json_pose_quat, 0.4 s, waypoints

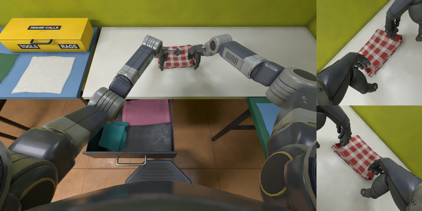R 692 -197 840, -1 4 -100, 96 29 0, 60, tips 15 9 125, 21 84 125, 4 84 125, -13 85 122, -28 87 110. L 684 -32 837, -2 -6 -100, -97 25 0, 60, tips 15 -9 124, 21 -84 125, 4 -84 125, -12 -85 122, -27 -87 109. Base. Head 0 62. Camera 99 -1 1444, 47 0 -88, 0 -100 0
{"right": {"position": [0.692, -0.197, 0.840], "rotation": [0.019, -0.597, -0.802, -0.013], "gripper": 0.060, "thumb": [0.015, 0.009, 0.125], "index": [0.021, 0.084, 0.125], "middle": [0.004, 0.084, 0.125], "ring": [-0.013, 0.085, 0.122], "little": [-0.028, 0.087, 0.110]}, "left": {"position": [0.684, -0.032, 0.837], "rotation": [0.024, 0.613, -0.790, 0.018], "gripper": 0.060, "thumb": [0.015, -0.009, 0.124], "index": [0.021, -0.084, 0.125], "middle": [0.004, -0.084, 0.125], "ring": [-0.012, -0.085, 0.122], "little": [-0.027, -0.087, 0.109]}, "base": [0.000, 0.000, 0.000], "head": [-0.001, 1.083]}

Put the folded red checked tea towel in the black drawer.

{"right": {"position": [0.709, -0.203, 0.830], "rotation": [0.049, -0.598, -0.799, -0.040], "little": [-0.027, 0.087, 0.110]}, "left": {"position": [0.704, -0.044, 0.824], "rotation": [0.064, 0.638, -0.766, 0.051], "gripper": 0.059, "middle": [0.004, -0.085, 0.125]}, "base": [0.000, 0.001, 0.000], "head": [-0.001, 1.081]}
